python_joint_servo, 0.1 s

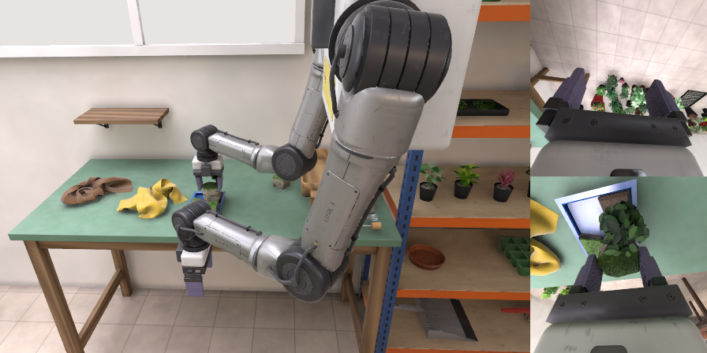R joints 12 1 30 84 -5 -95 -122, 430 -421 95, 0 0 -100, -100 -3 0, 58. L joints 8 -7 -35 79 -1 -89 36, 379 -16 55, 0 0 -100, 0 100 0, 94. Torso joints 571. Base. Camera 157 697 710, 7 -89 -46, -100 -6 -2
right.servo_j([0.212, 0.024, 0.523, 1.468, -0.086, -1.662, -2.122])
right.gripper.move(0.058)
left.servo_j([0.136, -0.116, -0.613, 1.372, -0.015, -1.550, 0.622])
left.gripper.move(0.094)
torso.move(0.571)
base.move(0.000, 0.000, 0.000)

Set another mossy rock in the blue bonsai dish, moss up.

right.servo_j([0.213, 0.029, 0.521, 1.421, -0.082, -1.617, -2.117])
right.gripper.move(0.042)
